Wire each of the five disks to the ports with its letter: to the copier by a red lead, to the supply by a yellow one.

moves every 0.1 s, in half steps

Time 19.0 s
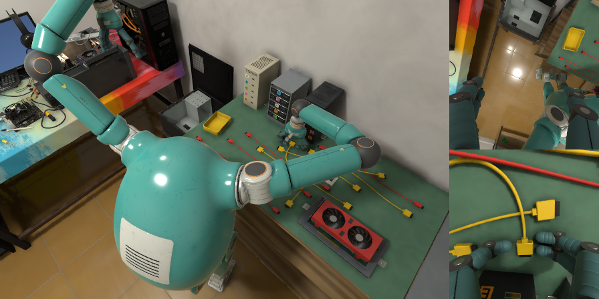C552 R564733428501600503418500557034t500474629i512525630m488525631e594658360 L399627463500600500591500458126t500575645i512426647m488426647e362606410

Rt500513500i500488500m500487499
hold
Rt500509500i500489500m500490500
Rt500497498i500501499m500499498
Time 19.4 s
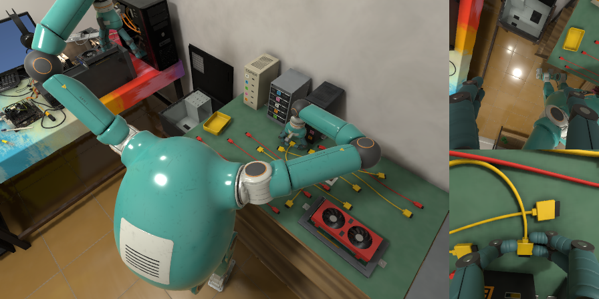C552 R564733428501600503418500557016t500483631i512514630m488518632e594658360 L399627463500600500591500458126t500575645i512426647m488426647e362606410

Rt500502496i500500498m500494496
Rt500507493i500497496m500491493
Rt500509494i500495496m500491495
Rt500511495i500492497m500488495
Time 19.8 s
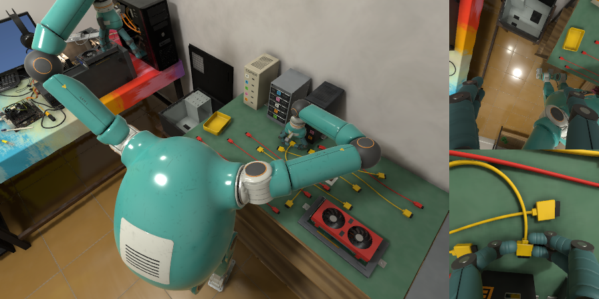C552 R564733428501600503418500557016t500482628i512513628m488517630e594658360 L399627463500600500591500458126t500575645i512426647m488426647e362606410

Ri500494498
Rt500511495
Rt500512494i500494498m500487495
hold
hold
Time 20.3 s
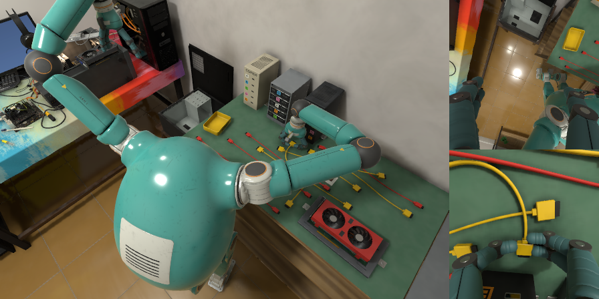C552 R564733428501600503418500557014t500483629i512511628m488517631e594658360 L399627463500600500591500458126t500575645i512426647m488426647e362606410

Rt500509496i500496499m500489496
hold
hold
R500496500
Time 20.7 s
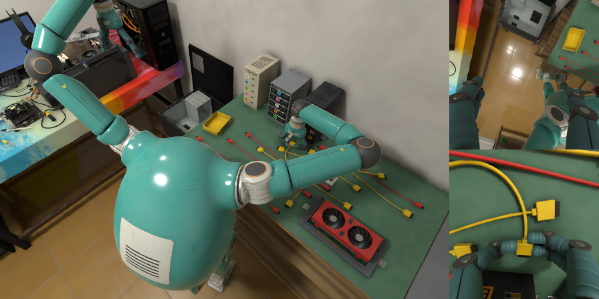C552 R564733428501600503418500557015t500482629i512512629m488517631e594658360 L399627463500600500591500458126t500575645i512426647m488426647e362606410

R502492501
R504482502503500499500
R507472503504502495500
R516472504507506488500
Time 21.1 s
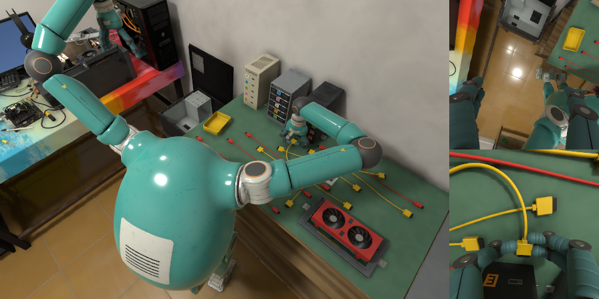C552 R566728429504600505419501558015t500482629i512512629m488517631e594656359 L399627463500600500591500458126t500575645i512426647m488426647e362606410

R525478508511508483500
R527486513510508487500
R524494516505504493500
R512498512
